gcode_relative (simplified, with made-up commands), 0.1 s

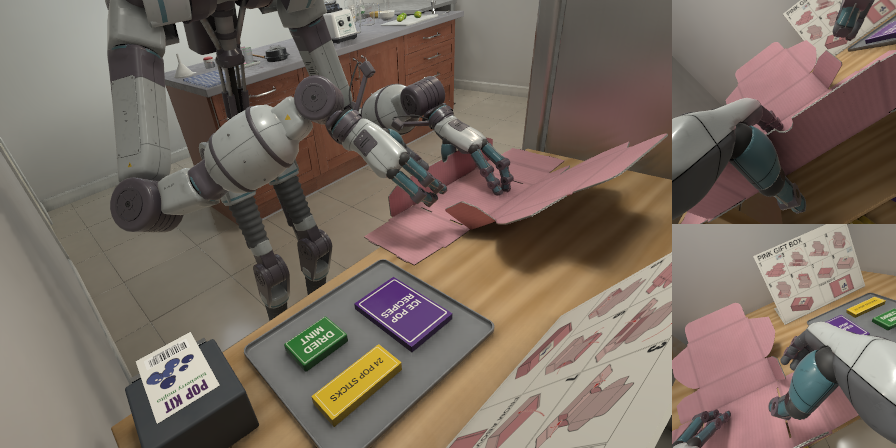R 668 -1 993, 32 66 -68, 83 -54 -14, 64, tips 22 16 153, 30 100 155, 6 100 154. L 642 199 878, 30 -2 -95, -95 8 -30, 119, tips 21 11 152, 30 -129 153, 6 -133 154. Base. Camera 1120 -558 1363, -68 49 -54, 65 75 -14

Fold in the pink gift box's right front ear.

T1 G91 G1 X-23.9 Y-2.1 Z-1.2 A-0.5 B-1.9 C3.8 S63.8
T2 G91 G1 X0.0 Y0.0 Z0.0 A0.0 B0.0 C0.0 S118.3
